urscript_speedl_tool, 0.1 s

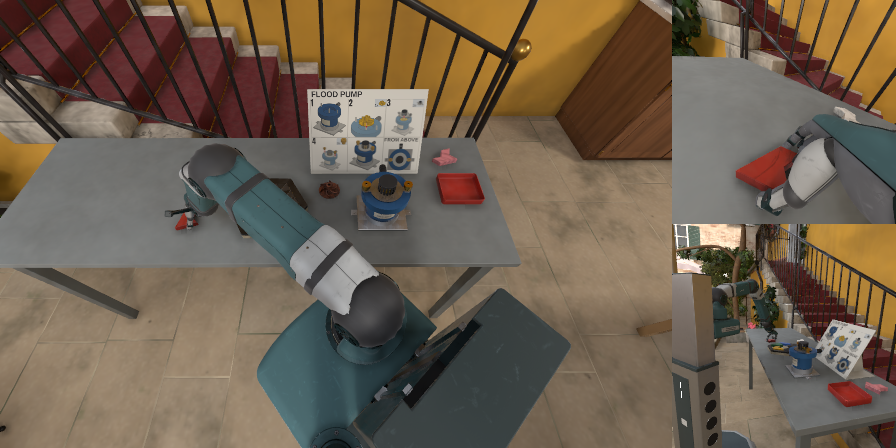R -513 832 564, -44 89 -15, -31 0 95, 47, tips 16 4 124, 15 88 125, 6 43 74. Base. Head -41 57. Camera 853, 0 84 54, 100 0 0

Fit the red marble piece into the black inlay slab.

speedl(in_tool([0.000, 0.000, 0.000, 0.00, 0.00, 0.00]), a=5)
rq_move(153)
set_thumb([0.000, 0.045, -0.001])
set_index([-0.010, 0.021, 0.001])
set_middle([0.000, 0.000, 0.000])
set_base([0.000, 0.000, 0.00])
set_head([0.00, 0.00])
